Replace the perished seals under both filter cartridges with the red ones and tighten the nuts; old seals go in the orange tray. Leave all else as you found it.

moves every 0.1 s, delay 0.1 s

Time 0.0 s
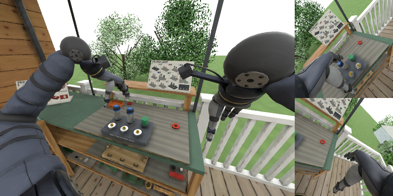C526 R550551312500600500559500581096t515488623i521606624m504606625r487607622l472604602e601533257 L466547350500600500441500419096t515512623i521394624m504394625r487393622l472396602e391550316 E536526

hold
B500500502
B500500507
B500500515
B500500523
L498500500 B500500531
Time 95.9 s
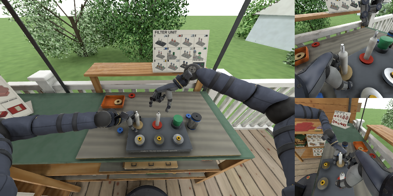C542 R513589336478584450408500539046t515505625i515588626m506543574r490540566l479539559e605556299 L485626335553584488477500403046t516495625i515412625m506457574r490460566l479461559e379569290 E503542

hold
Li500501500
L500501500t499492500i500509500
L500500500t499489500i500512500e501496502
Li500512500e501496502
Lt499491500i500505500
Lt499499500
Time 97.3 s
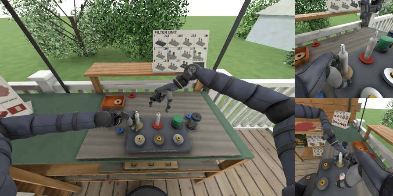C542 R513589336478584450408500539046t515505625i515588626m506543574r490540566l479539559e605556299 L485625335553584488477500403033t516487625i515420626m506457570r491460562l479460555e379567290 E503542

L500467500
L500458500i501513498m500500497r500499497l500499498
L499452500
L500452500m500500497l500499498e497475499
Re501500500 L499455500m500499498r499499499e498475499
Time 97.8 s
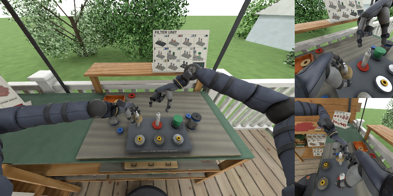C542 R513589336478584450408500539046t515505625i515588626m506543574r490540566l479539559e605556299 L485606335553584488478500403033t516487625i515421625m506457565r491459558l479459552e378558290 E503542

L494466505500501501500
L488479511500503502500
L476493524500504503500i501512499m500499499r500499499
L465505535501504503500
L457513541501503503500
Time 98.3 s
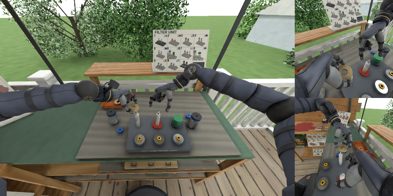C542 R513589336478584450408499539046t515505625i515588626m506543574r490540566l479539559e605555299 L479591340550586486474500403034t516488625i515422625m506455563r490458557l478459551e376549287 E503542

L455517542501503503500
L454519543501502503500
L455521543501502503500e501506503
L455523542501503503500
L455524542502503503500
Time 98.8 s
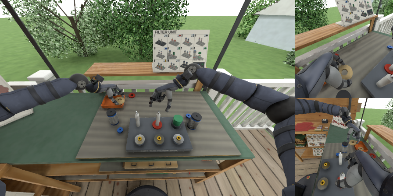C542 R513589336478584450408500539046t515505625i515588626m506543574r490540566l479539559e605555299 L455600363545588485469499405034t516488625i515421626m506455563r490458556l478459551e374553286 E503542

L456525541502503503500
L457526541502503503500
L460528538502503503500
L464528534502503503500
L475525523502502504500
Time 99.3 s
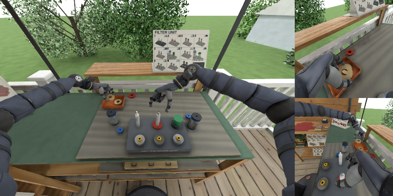C542 R513589336478584450408500539046t515505625i515588626m506543574r490540566l479539559e605556299 L432614385540590484464500407034t516488625i515421626m506455563r490458556l478459551e382562295 E503542

L487521512501502503500
L494512505501501502500
hold
hold
Lt502488498r500499499
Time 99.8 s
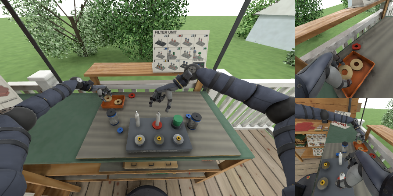C542 R513589336478584450408500539046t515505625i515588626m506543574r490540566l479539559e605556299 L424623392537592484461500408034t516488625i515421626m506455563r490458556l478459551e389568300 E503542

hold
hold
L499507500
L499514500
L499518500e504505502
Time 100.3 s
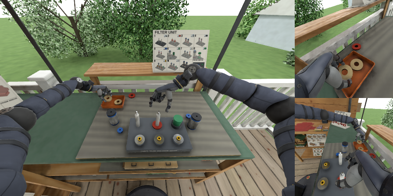C542 R513589336478584450408500539046t515505625i515588626m506543574r490540566l479539559e605556299 L424624392536592485461500408034t517488624i515421626m506455563r490457556l478459551e389568300 E503542

L499517500
L500513500
L500509499
L500504500t500488499
hold
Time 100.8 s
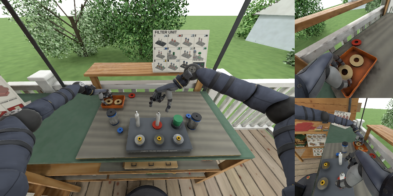C542 R513589336478584450408500539046t515505625i515588626m506543574r490540566l479539559e605556299 L424632392536592484461500408034t517488624i515421626m506455563r490457556l478459551e391571301 E503542

hold
hold
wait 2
L500499499
hold
hold
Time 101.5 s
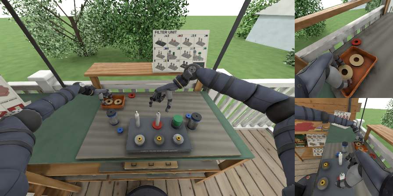C542 R513589336478584450408500539046t515505625i515588626m506543574r490540566l479539559e605556299 L424632392536592485461500408034t517488624i515421626m506455563r490457556l478459551e391571301 E503542

hold
Ri501501500m500500501
Rt500496500i503505500m499501512
Rt500490500i505512500m498509532
Rt500486499i506514499m499537547
Rt500487498i506511499m501560538
Ri504506499m502547519
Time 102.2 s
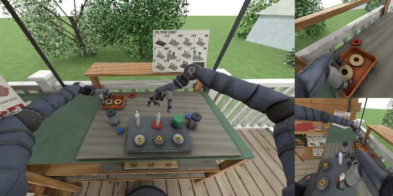C542 R513589336478584450408500539074t515493624i520602625m504563616r490540566l479539559e605556299 L424632392536592485461500408034t517488624i515421626m506455563r490457556l478459551e391571301 E503542

Rm502529502
Rm500511499
hold
R503500500502502499500t500511501i500491501m500492500 Lt499492500i500508499
R511500499506508497500t500517501i500485501m500488500 Lt500498500i500502500
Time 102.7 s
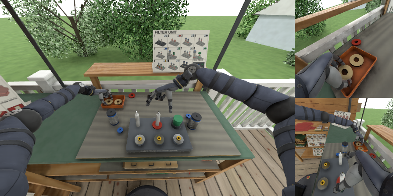C542 R513589336478584450408500540096t515488623i523605624m506605625r490540566l479539559e605556299 L424632392536592485461500408035t517488624i515421626m506455563r490457556l478459551e391571301 E503542

R523501499510514495500t500515501i501486501m500488500 Lt500501500i500499500
R540504500512517494500t500507500i501495500m500495500 L500499499t501502500i501497500
R553505501512517493500t500503500i500496500m500495500 L500496499t500503500i500497500
R559508502510516492500t500504500i500499500m500499500e535494456 L500488500t500505500i500494500m500500501r500500501l500500501
R560509502509515491500t500501500m500499500e530494455 L502480501500499500500t499505500i499493500m500501505r500502504l500501503
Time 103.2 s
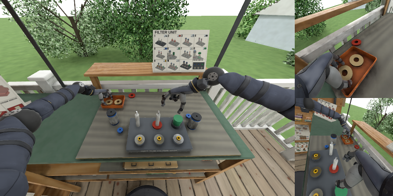C542 R533592337478594473422499563071t515505624i524590626m506591625r490540566l479539559e620552285 L423631392536592484461500408039t517491624i515418626m506455563r490457556l478459551e391571301 E503542

R560511502509515491500i500499500m500498500e524498458 L507474504499496498500m500502507r500501504
R559513502508515490500e521501458 L517475509498493497500m500502508r500502506l501502506
R554516503508516489500 L535478519499491496500t499500500i500499500m500500506r500501505l500500504
R545520502508517489500 L550489525499490495500m500500504r500500504l500500503
R528519502506514490500 L557496529499490495500m500500503r500500502l500500502e532497523
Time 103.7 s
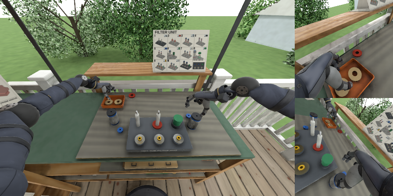C542 R564599339491599494444500583068t515506624i524588625m506589625r490540566l479539559e633551262 L435619398543590487471500404046t515495624i515412626m506457572r490460563l478460557e392565303 E503542

R513516501504510492500 L557502530499489495500m500500502r500500502e538498524
L554508528499489495500
R500503500501501498500 L546513523500490495500r500500502l500500501
L530517515500491496500
R499500499500500500500 L515517508500493497500
